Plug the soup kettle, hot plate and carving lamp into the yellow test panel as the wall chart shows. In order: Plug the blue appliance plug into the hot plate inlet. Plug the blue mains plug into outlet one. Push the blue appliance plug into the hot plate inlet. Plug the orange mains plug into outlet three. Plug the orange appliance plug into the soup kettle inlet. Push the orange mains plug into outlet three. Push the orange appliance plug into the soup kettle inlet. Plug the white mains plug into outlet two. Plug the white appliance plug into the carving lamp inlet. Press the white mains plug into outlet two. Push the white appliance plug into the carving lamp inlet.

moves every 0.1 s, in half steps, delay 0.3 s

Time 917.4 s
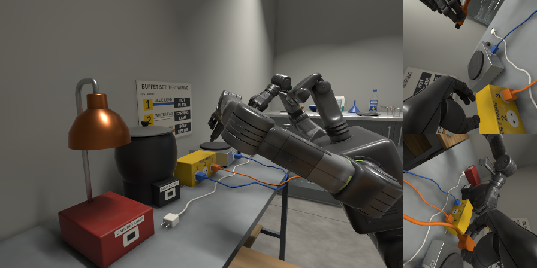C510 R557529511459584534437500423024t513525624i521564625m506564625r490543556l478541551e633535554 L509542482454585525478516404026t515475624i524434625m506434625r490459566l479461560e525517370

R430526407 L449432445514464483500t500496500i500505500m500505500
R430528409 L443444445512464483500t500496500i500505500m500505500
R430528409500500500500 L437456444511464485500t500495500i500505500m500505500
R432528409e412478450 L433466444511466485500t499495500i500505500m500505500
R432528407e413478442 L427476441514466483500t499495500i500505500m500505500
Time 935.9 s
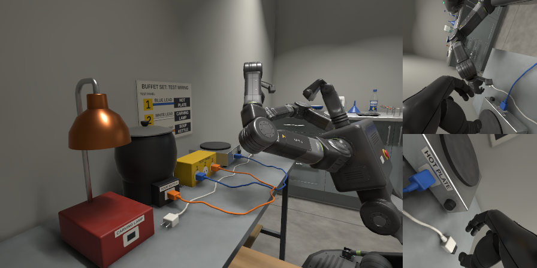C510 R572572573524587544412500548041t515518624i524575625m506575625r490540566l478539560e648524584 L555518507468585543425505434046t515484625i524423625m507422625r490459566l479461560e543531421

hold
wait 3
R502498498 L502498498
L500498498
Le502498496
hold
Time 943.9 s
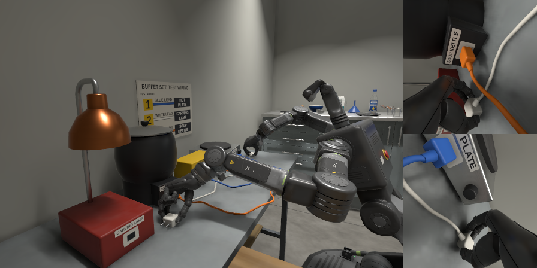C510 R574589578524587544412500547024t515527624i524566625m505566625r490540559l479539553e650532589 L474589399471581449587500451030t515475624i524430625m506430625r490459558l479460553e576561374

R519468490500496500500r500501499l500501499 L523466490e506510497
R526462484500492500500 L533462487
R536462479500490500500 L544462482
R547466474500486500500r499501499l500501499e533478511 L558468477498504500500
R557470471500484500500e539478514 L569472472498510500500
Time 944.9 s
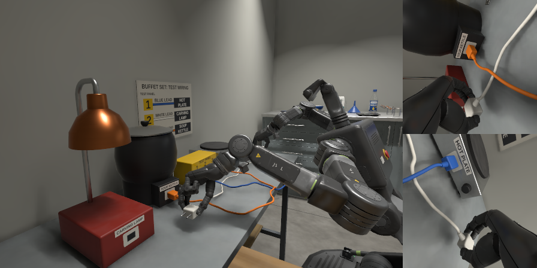C510 R588578570516586548406500533024t515527624i524566625m505566625r490542556l478542551e660525592 L492578392468581450584500445030t515475624i524430625m506430625r490458556l478459551e589566369

R577476471500470498500 L591478468500526498500
R571472474498472498500 L585474474500526500500
R566466480498472498500e577492511 L578468481502524500500
R564460484498472500500 L574460487502524498500
R563448488500472500500 L571452492500526498500e522510502
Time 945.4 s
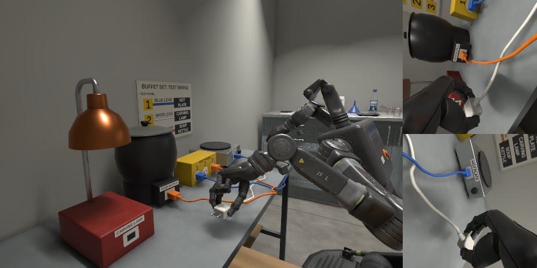C510 R608572562503586550400500507024t515527624i524566625m505566625r490542556l478542551e680523598 L515573384457580458569500428030t515475624i524430625m506430625r490457556l478458551e612575365

R563436492500470500500 L570442498500526498500
R563426496500470498500 L570432502500528500500
R564416500500470498500 L572422507500528498500e474492500
R564408504498470500500 L571414511500530498500
R560406506498470500500e567526496 L565416516500528498500e477464492
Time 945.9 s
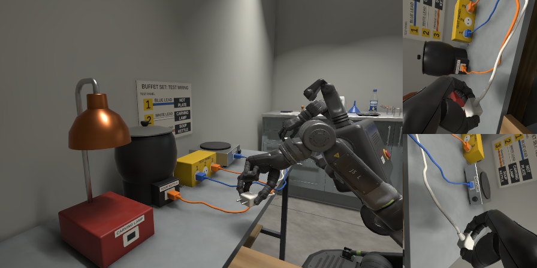C510 R621561559492586550401500485024t516527624i524566625m505566625r490542556l478542551e697522600 L531564383450580468554500416030t515475624i524430625m506430625r490457556l478458551e618577365

R552412507498472500500e544524498 L557420517500526498500e495448489
R543426508500476498500 L545432518500522500500
R531444507500484498500t502537484i496480493m500482492r500501500 L531448513500516500500
R520464506500490498500 L519466508500510498500
R510482503 L510482505
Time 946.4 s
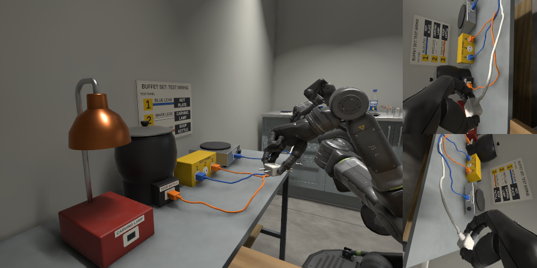C510 R635539560479587546409499460023t516527624i524566625m505566625r490542556l478542551e717528599 L547543387444580481532500405030t515475624i524430625m506430625r490457556l478458551e615569364

R504494502500498500500
hold
hold
hold
hold
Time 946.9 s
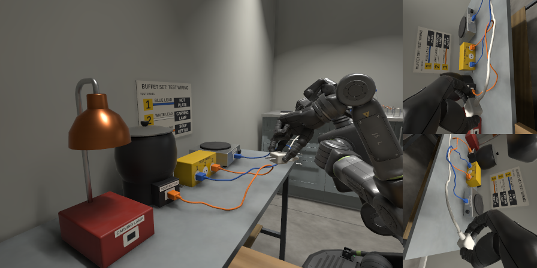C510 R637534561478587545411500455023t516528624i522567625m505566625r490543556l478542551e718528598 L550539388443581483528499404030t515475624i524430625m506430625r490457556l478458551e614565364

Rt501536484
R502500502 Lt502463485
hold
L502498500500502500500
hold
Rt500536484
R502496500 L502494498
R504484498 L506480497
R508466499 L511460495
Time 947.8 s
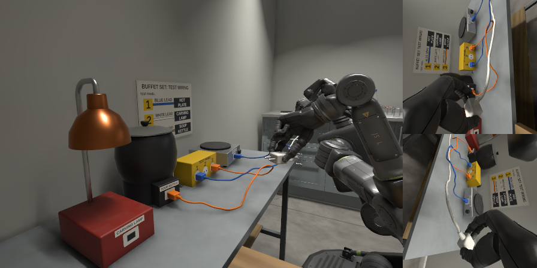C510 R637534561478587545410500455023t516528624i522567625m505566625r490543556l478542551e718528598 L549539388443581484527499404030t515475624i524430625m506430625r490457556l478458551e614566364

R514440497e478480498 L519436492
R518422496e470472497 L523416488e520424498
R521406494 L528402484e530406501
R521402494 L530394485e524402506
R508414501500494500500t499536485 L524396496500504502500e503408512
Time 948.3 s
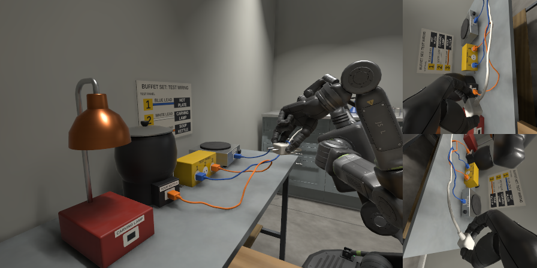C510 R639527560478587545410500455023t515528624i522567625m505566625r490543556l478542551e717526598 L552531387443581484527500404030t515475624i524430625m506430625r490457556l478458551e612560363

R487440511502486500500 L511408515500510500500e491418515
R458492524502480500500 L485448549500520500500e471450513
R439538533504476502500 L463490579500530500500e451486508
R428570536504474502500t505537484i499482493m500481491 L449522596500534500500e439512504
R429570534504474504500 L447526598500534500500
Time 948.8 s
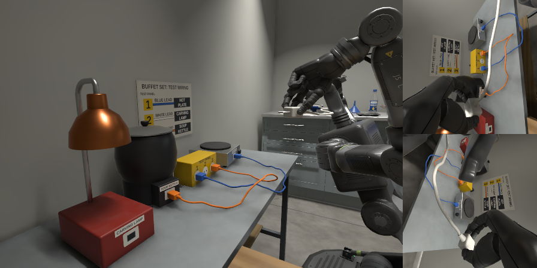C510 R639507560475586544413500450023t511527624i522566625m505566625r490543556l478542551e710517595 L556507386443581486523500403030t514475624i524430625m506430625r490457556l478458551e616538365

R437564528502476502500 L449528594500532500500
R447556525502478502500 L449528592502532500500
R460542520502482502500t507537484 L449532594502532500500e430516516
R473528514502488502500 L451534594500532502500e432516518
R487512507 L455540592500530502500e434518520
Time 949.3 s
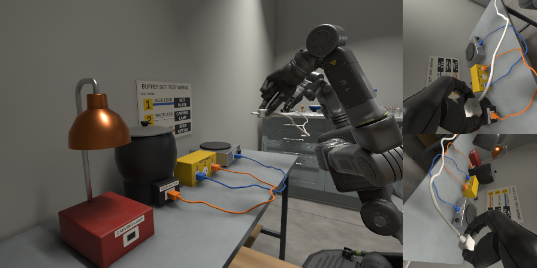C510 R621524569464585539426500432023t510527624i523565625m507566625r490543556l478542551e704529602 L542513412441581503493500400030t514475624i524430625m506430625r490457556l478458551e598538367

L460544591502528500500e436522522
L462552589502526500500e440526523
Rt507537484 L464556587500524500500e448524521
L468562585500524502500
L472568582500520500500
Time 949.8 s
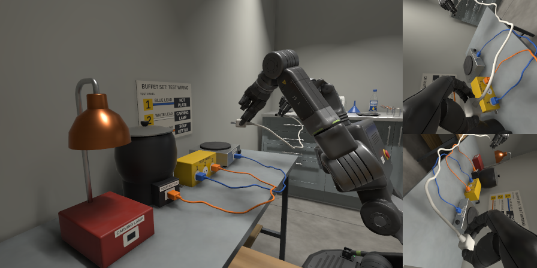C510 R616528570461584538430500429023t511527624i523565625m507566625r490543556l478542551e702532603 L532523433444581517471500404030t514475624i524430625m506430625r490457556l478458551e585541371

L475572580502518500500
Rt508537484 L477574578502516500500
L479578576500516502500
L481578575500516500500t505463485m500519493
L481572571500514500500
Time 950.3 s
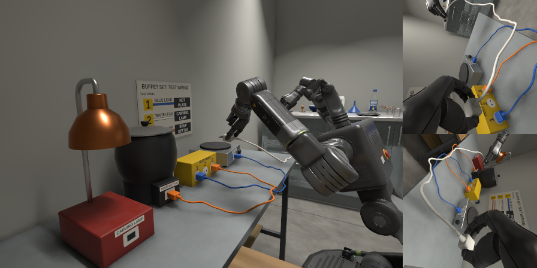C510 R616528570461584538430500429023t512527624i523565625m507566625r490543556l478542551e703532603 L523540453448581526455500411030t513475624i524430625m506430625r490457556l478458551e575546376

L484564563500514500500
L488548547500510502500
L493532533502506500500
L497514516
L501502506500502500500
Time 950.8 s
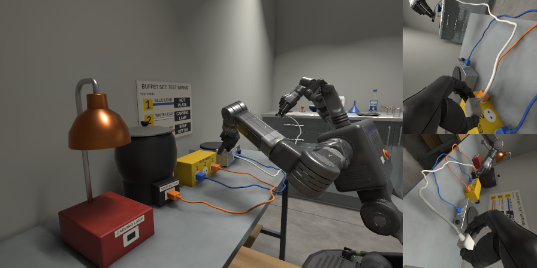C510 R616528570461584538430500429024t515527624i523566625m507566625r490543556l478542551e703532603 L518558471451581532444500417030t514475624i524431625m507430625r490457556l478458551e567549380

hold
hold
hold
hold
hold
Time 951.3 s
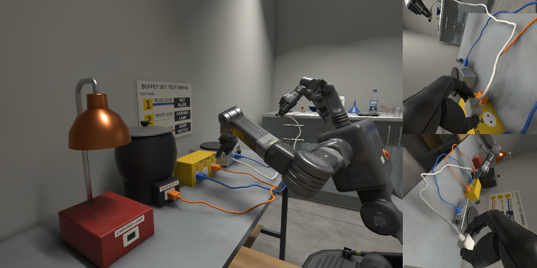C510 R617528570461584538430500429024t515527624i523566625m507565625r490543556l478542551e703532603 L517561474452581534442500418030t514475624i524431625m507430625r490457556l478458551e565550382

L500510500502498500500t506463485m498519492
L498528502
L496548502502496498500
L493560505502496498500
L493568505502494496500
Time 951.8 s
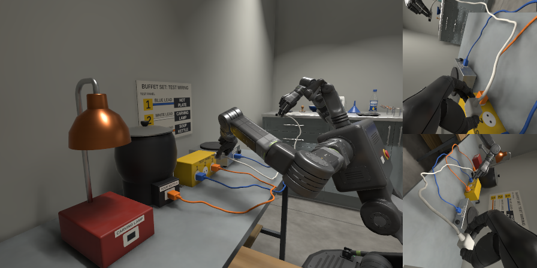C510 R617528570461584538430500429024t515527624i523566625m507565625r490543556l478542551e703532603 L517563474452581534443500418030t515475624i524430625m507430625r490457556l478458551e565550382

L493568505502494498500
L489554507500496498500
L487536509
L483516512500498500500
L483506512
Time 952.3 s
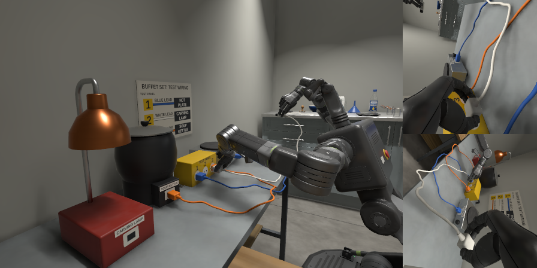C510 R617528570461584538430500429024t515527624i523566625m507565625r490543556l478542551e703532603 L515578475452581533447503416030t515475624i524430625m506430625r490457556l478458551e568548380

L485498511
Rt504538483m499483493 L489496507
L491496507
L489496507
L487496507500502500500
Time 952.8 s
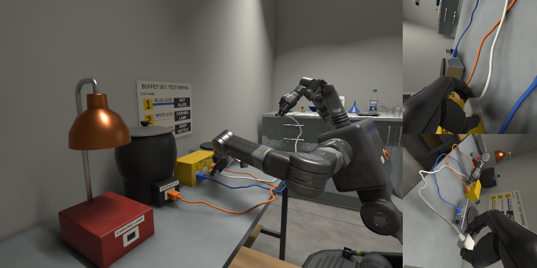C510 R617528570461584538430500429024t515527624i523566625m507566625r490543556l478542551e703532603 L510582478452582533447503415030t515475624i524430625m506430625r490457556l478458551e565550382

L487496507502506500500
L488496505
hold
Lt501463484
hold
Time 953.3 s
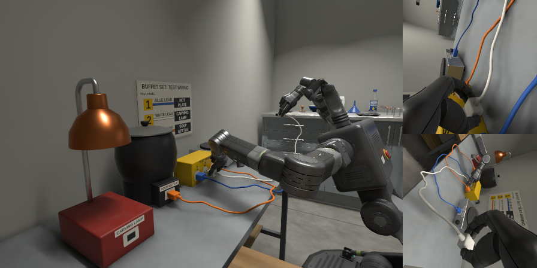C510 R617528570461584538430500429024t515527624i523566625m507566625r490543556l478542551e702532603 L508582479454582534445504417030t518475624i524430625m506431624r490457556l478458551e562552385

hold
L498496500t500463484
L504496496
L511498493
L515496491500500500500
hold
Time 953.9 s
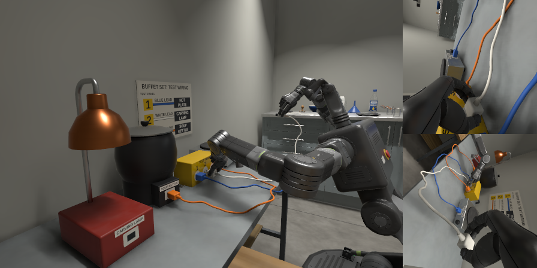C510 R617528570461584538430500429024t515527624i523566625m507566625r490543556l478542551e702532603 L508582479454582534445504417030t518475624i524430625m506431624r490457556l478458551e562552385

hold
hold
hold
L504498500496502502500
L506498501494502503500
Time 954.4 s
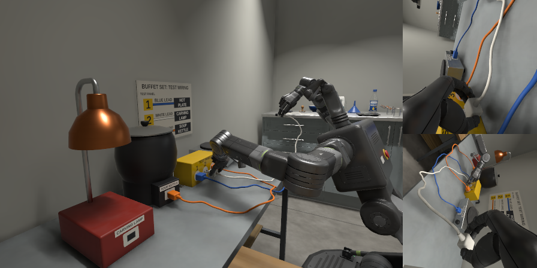C510 R617528570461584538430500429024t515527624i523566625m507566625r490543556l478542551e703532603 L510582478454582534445504417030t515475624i524431625m506431624r490457556l478458551e564550383

L504496502
L500496504498502502500
L495496506
L491498507
L487496507500502500500
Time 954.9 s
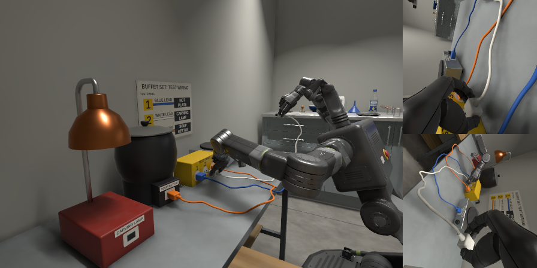C510 R617528570461584538430500429024t515527624i523566625m507566625r490543556l478542551e703532603 L510582478453582532444500417030t515475624i524431625m506431624r490457556l478458551e563551384

L486496505500504500500
L490496503
hold
Lt502463485
hold
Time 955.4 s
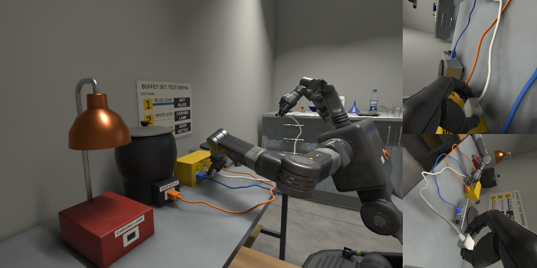C510 R617528570461584538430500429024t515527624i523566625m507566625r490543556l478542551e703532603 L508582480454582533442501419030t515475624i524431625m506430624r490457556l478458551e560553386

hold
L493498505502498504500t505452475i496527490m499524489
L487496513501498506500t506449472i496529489m499526488
L478496516499504508500i497530488
L475496514497514508500t506449471
L471496511497520508500
L469500509495524508500
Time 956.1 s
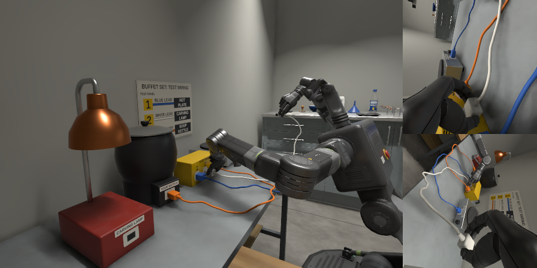C510 R617528570461584538430500429024t515527624i523566625m507566625r490543556l478542551e703532603 L507582480453581533442500418029t515475624i523431625m507430624r490457556l478458551e560553387

L469500507495526508500t504447469i485526491
L469502505497526508500
L475502506499512506500t501449470i486530490
L481502506502494504500i490534488
L491504505502478500500
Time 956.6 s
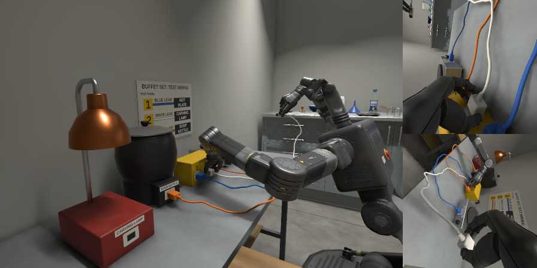C510 R617528570461584538430500429024t515527624i523566625m507566625r490543556l478542551e702532603 L503581483456581538430496428029t522474624i535428625m509431624r490457556l478458551e554558393

L504504498504470496500
Rt506537483 L510506497506472497500
L512504495504478496500
L510504497502486498500t505450470i490530489
L508502497
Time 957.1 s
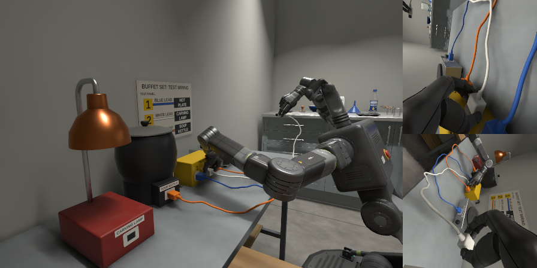C510 R617528570461584538430500429024t515527624i523566625m507566625r490543556l478542551e702532603 L502581483454581537433496425029t521472623i531427626m509429624r490457556l478458551e554557393

hold
Lt509449468
hold
R496494496500502502500t503536484i498480493
R485490487502504504500 L506498497500500500500
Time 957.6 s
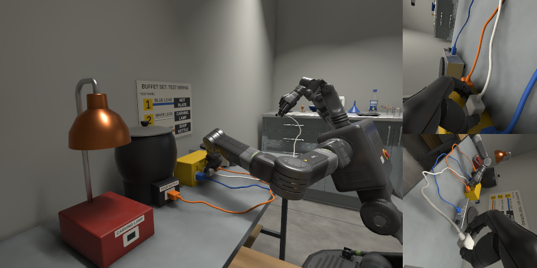C510 R616528571461584538430500429023t517528624i523567625m507566625r490543556l478542551e703532603 L503582483451580534442499419029t516473624i525428626m507429624r490457556l478458551e557555389

R468482475501508506500 Lt505471489i498515496m498514495
R449474461501512508500 Lt499500500i500501500m500501500
R434470454497518510500 Lt500501500i500499500m501499500
R422472449495520510500e424448475 Lt500501500i500498500m501499500
R418476452491520507500e426450471 Lt501501500i500498500m500498500
R422480457488518505500 Li500498500m500498500
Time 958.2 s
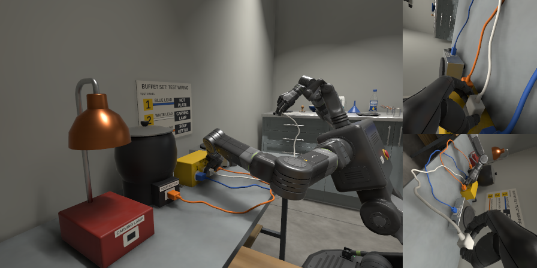C510 R611525567461583540426498432023t516528624i524567625m507566625r490543556l478542551e697528602 L504582483451580535441499419031t516474624i525428626m506429624r490457556l478458551e558555389

R435488468486516503500 L506490497t500509500i499493500m500492500r500500503l501502503
R452494479488512501500 L515474493t499509500i499491499m499489500r500501504l500501503
R473496489492508501500 L523450490i499496499m499493500r500503505l501503504
R490496495 L529430489500500498500i499501499m499500500r500502505l501501505
R500498498498500502500 L530416499501500492500t500494500i499505500m500505500r500501506l501501506
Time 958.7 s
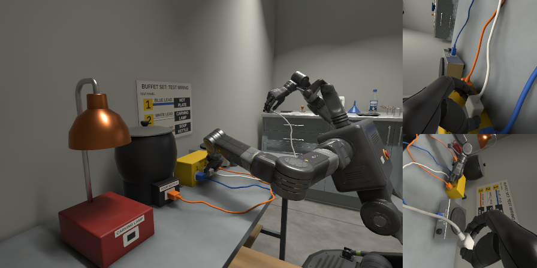C510 R592521555464584540417490445023t516528624i524567625m507566625r490543556l478542551e680518596 L504582482451580534442499419040t516478624i525423626m507424625r490457557l478458551e558554388

L526408519501500484500t500494500i500505500
L520404542504500476500i500505500m500505500e439526571
L517402560505500470500t499497500i500505500m500505500e427518600
L516400568505500468500t499497500i500504500m500505500
L516402570503500468500i500504500m500504500
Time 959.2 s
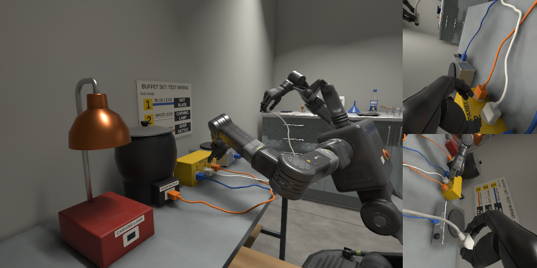C510 R588520554465586538415488448023t516528624i524567625m507566625r490543556l478542551e676517594 L510566481455582535442503419044t516481624i524422625m507421625r490460565l479461559e557555390

L514400570503500468500t500497500i500504500m500504500
L514400570505502468500t500497500i500504500m500504500
L514406568505500468500t500496500i500504500m500504500
Rt502536484m499482492 L514412564505500470500t500496500i500504500m500504500
L511426553504500476500t500496500i500504500m500504500e493452572
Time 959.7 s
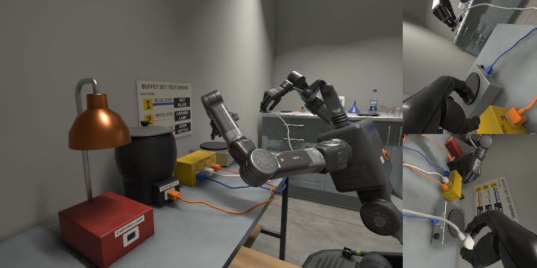C510 R588520554465586538415488448023t516528624i524567625m507566625r490543556l478542551e676517595 L514543497478590538445521419033t515477624i524429625m506428625r490460566l479461560e541555416

L508444539503500484500t500496500i500504500m500504500e499462550
L506466521501500490500t500496500i500504500m500504500
L505484509500500496500t500496500i500504500m500504500
Lt500496500i500504500m500504500
Lt500496500i500504500m500504500
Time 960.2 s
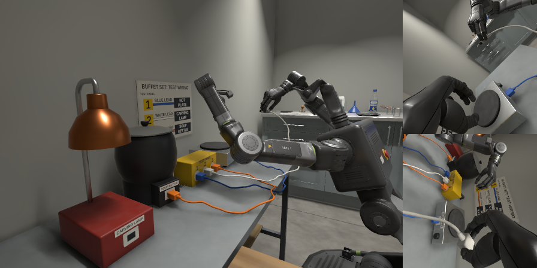C510 R588520554465586538415488448023t515528624i524566625m507566625r490543556l478542551e676517594 L517524511499591541450535421021t515471624i524435625m506434625r490460566l479461560e537544436

Lt500496500i500504500m500504500
Lt500496500i500504500m500504500
Lt500496500i500504500m500505500
R504496500 Lt500496500i500505500m500505500
Lt500496500i500505500m500505500
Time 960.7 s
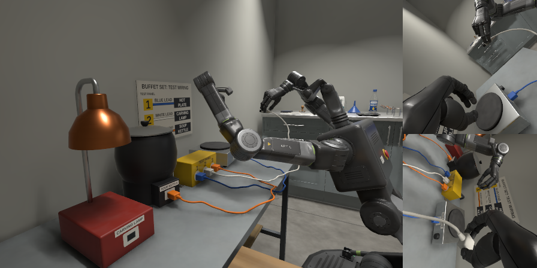C510 R588521554465586538415488448023t514528624i524566625m507566625r490543556l478542551e676517594 L517522512501591541451536421009t515465624i524441625m506440625r490460566l479461560e537543438

R506496501 Lt500496500i500505500m500505500
Rt505536484 Lt500494498i499503499m500503499
Lt502477490i497511495m499511494r500500498l500500498
Lt506460476i494520490m498519488r500500497
Lt505466482i495517492m498516491l501500497
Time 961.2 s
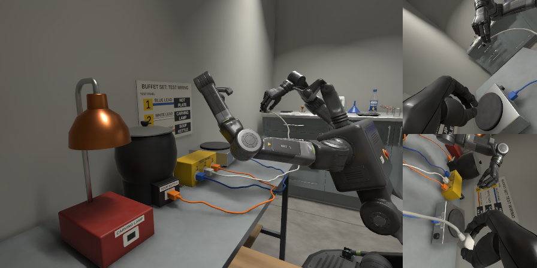C510 R588520554465586538415488448023t514528624i524566625m507566625r490543556l478542551e676517594 L517522512501591541451536421000t515459624i524448626m507448625r490460566l479461560e537543438

Lt503476488i496513494m498511494r500500497e503492490
Lt502487494i497508497m499506497r500500497l501499497e506484478
L504496500t500496498i498504499m499502500r500500497l500500498e506474476
Lt499503500i500501500m498498501r500500497l500500498e508472475
Lt499502500r500500497l500500498e508474479
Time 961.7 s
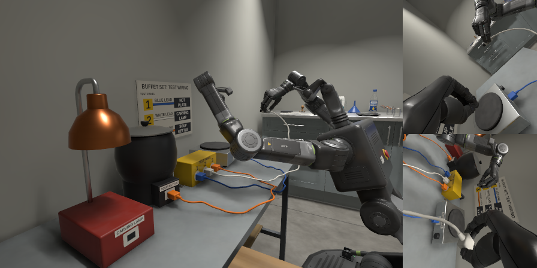C510 R588520554465586538415488448023t515528624i524566625m507566625r490543556l478542551e676517595 L517522513501591541451536421000t516452622i525450625m506451624r490460563l479461557e537543437

Lr499499499e508476479
Re500500500 Lr499498500l500499500e510474481
Le512474481
R502500500 Lr500499501l500500501e511474485
L502496500t500500499r500500501e513472485
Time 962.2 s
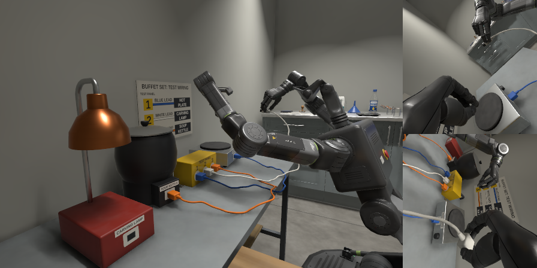C510 R588520554465586538415488448023t515528624i524566625m507566625r490543556l478542551e676517595 L517522513501591541451536421000t516455623i525448626m505450625r490460559l479460553e539536431

Le511474489
Li499502499
hold
hold
hold
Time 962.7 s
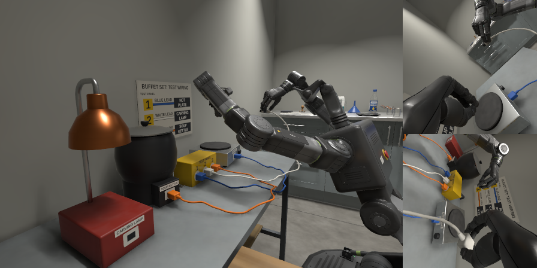C510 R588520554465586538415488448023t515528624i524566625m507566625r490543556l478542551e676517594 L517522513501591541451536421000t516455622i525449626m505450625r490458560l478460554e542530427

hold
hold
B500502502
B502507508
B504516520
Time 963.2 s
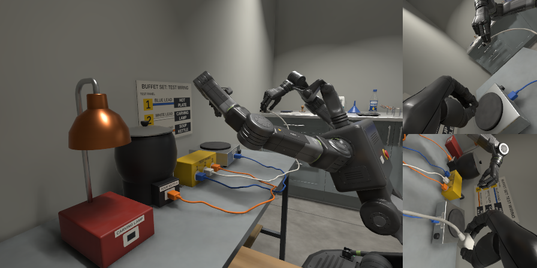C510 R588520554465586538415488448023t515528624i524566625m507566625r490543556l478542551e676517594 L517522513501591541451536421000t516456622i525449626m505450625r490458560l478460554e542529426

B507527533
B509537546
B511546556
B512553565
B513559571
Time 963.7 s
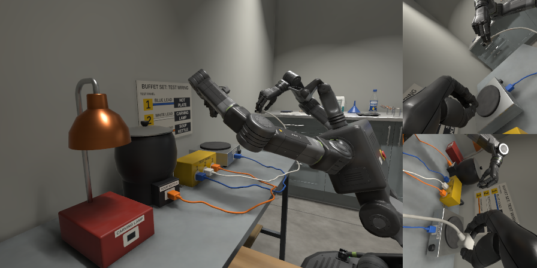C510 R576520544462586535419487443023t515528624i524566625m507566625r490543556l478542551e665517591 L508522498498591541456536417000t516456622i525449626m505450625r490458560l478460554e539529416

B513563577
Lm500500501 B513566580
B513567581
B513565579
B513562576
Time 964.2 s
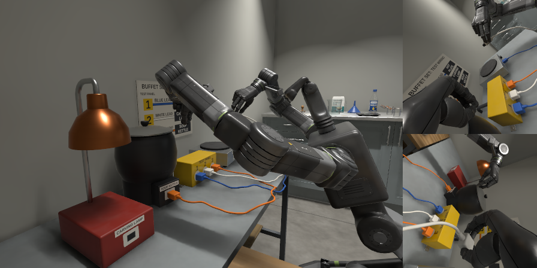C510 R535520498455586524436488425023t515528624i524566625m507566625r490543556l478542551e612517567 L480522436488591539478536409000t516456622i525449626m505450625r490458560l478460554e531529368

Lm500499500 B512557570
B511551563
B510543553
B508534542
B506524530
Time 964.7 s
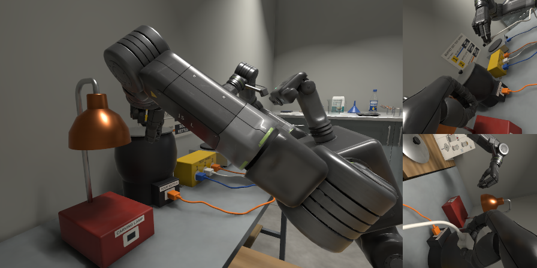C510 R505520437450586512458488410023t515528624i524566625m507566625r490543556l478542551e560517524 L469522363478591535503537407000t516456622i525449625m505450625r490458560l478460554e537529310

B503513517
hold
hold
hold
hold
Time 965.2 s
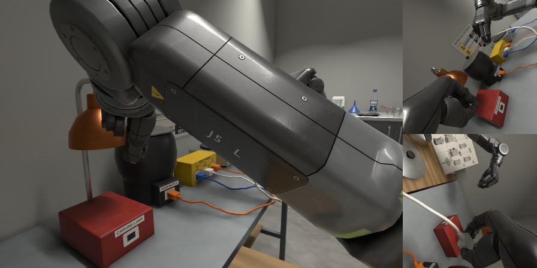C510 R498520409449586506469488406023t515528624i524566625m507566625r490543556l478542551e539517499 L471522332474591532514537408000t516456622i525449625m505450625r490458560l478460554e546529283

Lm501500500
Lt500499500
hold
hold
R495508489500502500500t506536484m498481492 L493508511502500498500m499500500
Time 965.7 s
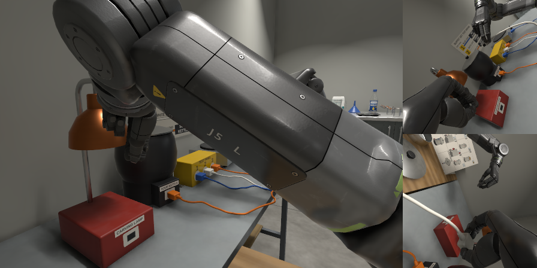C510 R498520410449586506469488406023t515528624i524566625m507566625r490543556l478542551e539517498 L471522332474591532514537408000t516456622i525449625m506450625r490458560l478460554e546529283

R486520473502504500500 L482522520
R474536451502506498500 L467542533505500494500
R467546439504506498500 L456554542507500495500
R462556428504508498500 L449564552509500493500
R459560422504510498500t503537484m500483493e465502424 L445568557511500493500
